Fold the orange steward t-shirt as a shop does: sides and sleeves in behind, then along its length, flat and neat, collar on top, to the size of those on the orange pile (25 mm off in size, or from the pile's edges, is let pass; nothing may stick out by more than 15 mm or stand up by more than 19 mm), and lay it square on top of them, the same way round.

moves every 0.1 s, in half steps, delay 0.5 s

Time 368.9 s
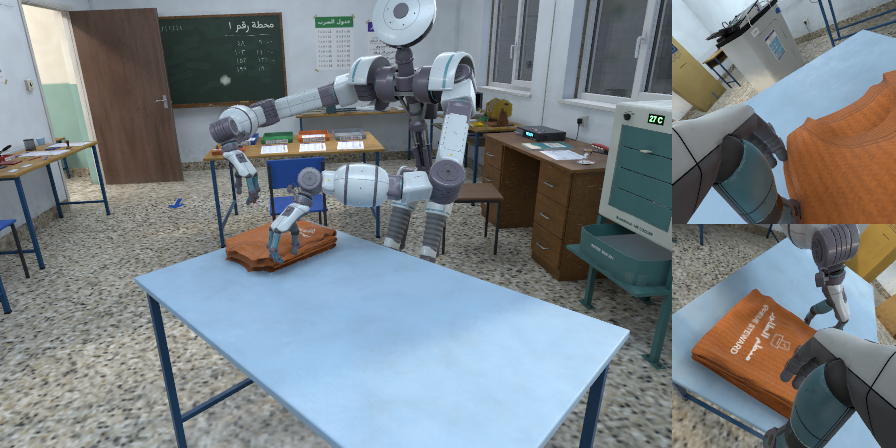C520 R408617666485598515567521429068t521513653i530602654m506602655e414555784 L450648598499600498564502577056t521480653i529404654m506404654e585599617

L494500506
L494502506i501501501
L494502506
L496500504
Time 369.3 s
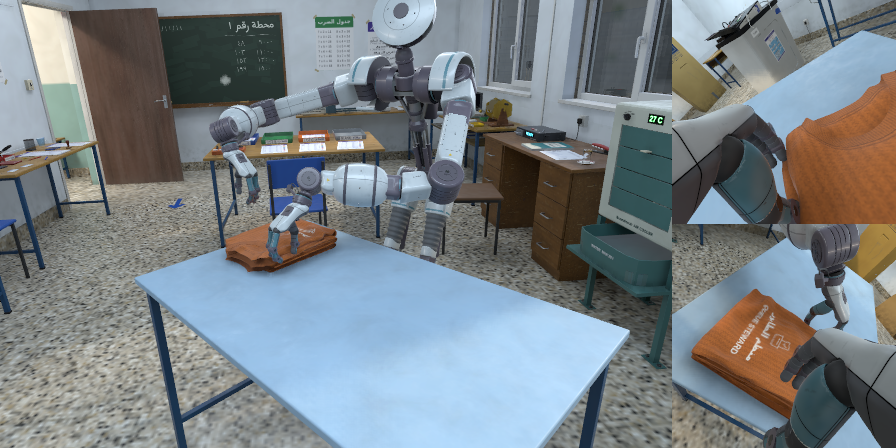C520 R408617666485598515567521429068t521513653i530602654m506602655e414555784 L450648599499600498564502577056t521480653i529404654m506404654e584599618

L497502503
hold
Li500500499
L499502501
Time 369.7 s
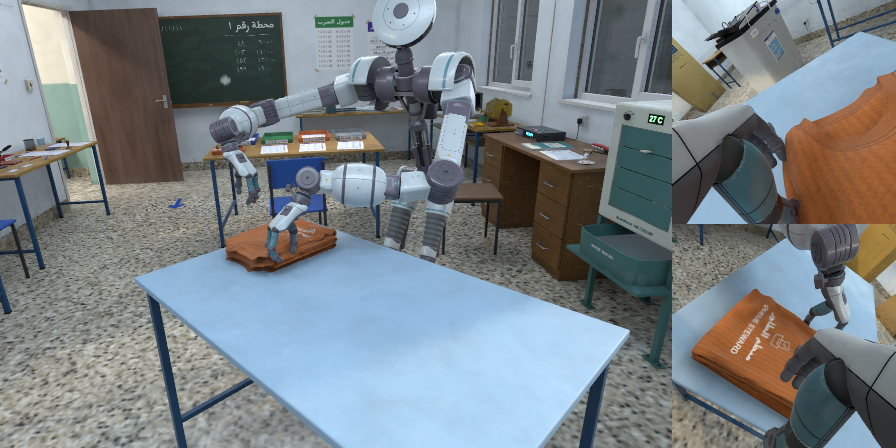C520 R408617666485598515567521429068t521513653i530602654m506602655e414555784 L449648600499600498564502577056t521480653i530404655m506404654e584599618

hold
hold
Lt501501500
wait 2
L500500500
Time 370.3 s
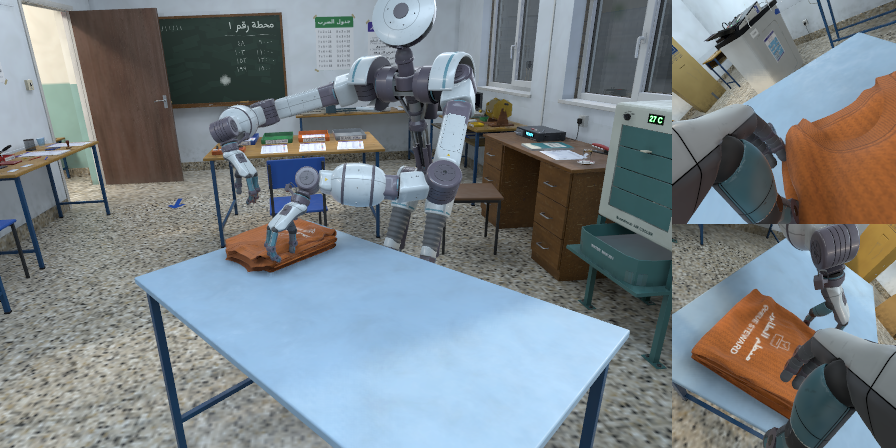C520 R408617666485598515567521429068t521513653i530602654m506602655e414555784 L448648601499600498564502577057t522481653i530404654m506404654e583599618

hold
L500498500
L500498500
L500494500
L501490499t500499500i500500501
L503484497
L506482494
L511478494i500500499
L514474494
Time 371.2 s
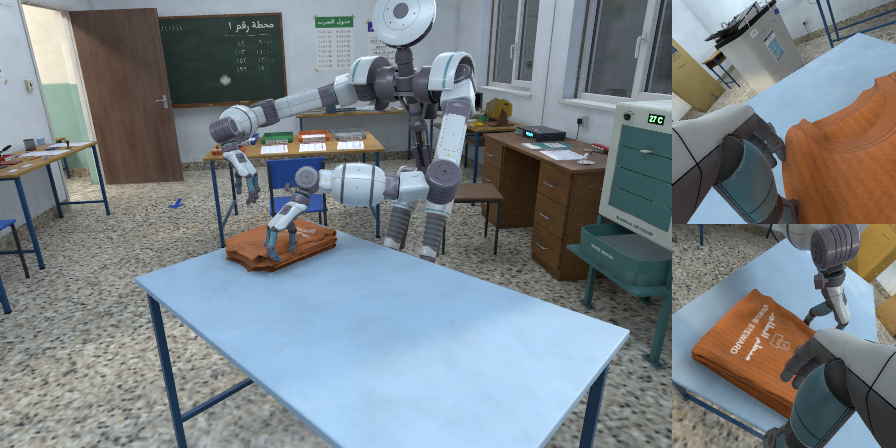C520 R408617666485598515567521429068t521513653i530602654m506602655e414555784 L448647601499600499564502577057t522481653i530404654m506404654e583599618

L517474497501502499500
L520476500503502497500
L526478502504504496500
L528478505504504496500
